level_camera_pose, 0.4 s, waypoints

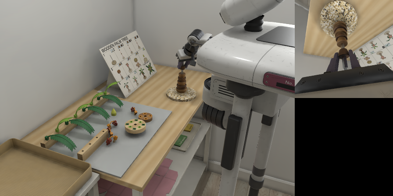R 184 598 1517, -20 84 51, -93 0 -36, 31. Base. Camera 774, 0 46 89, 100 1 0
R546650629480584551407500464031 B500500500

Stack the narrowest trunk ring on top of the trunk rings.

R546656629480584551407500464046
